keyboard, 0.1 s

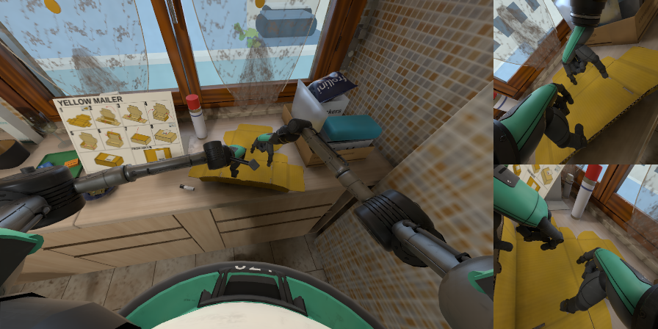R 58 521 471, -18 97 -17, -66 1 75, 60, tips 15 -4 124, 15 98 126, 6 44 74, -10 41 66, -22 39 59. L -28 502 401, 4 100 8, -32 8 -94, 28, tips 16 -17 107, 16 -77 108, 6 -44 74, -10 -40 67, -21 -39 60. Base. Head 3 50. Camera 578, 0 77 64, 100 0 0

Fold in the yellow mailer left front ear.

R> f7 x5 index 0 1 0
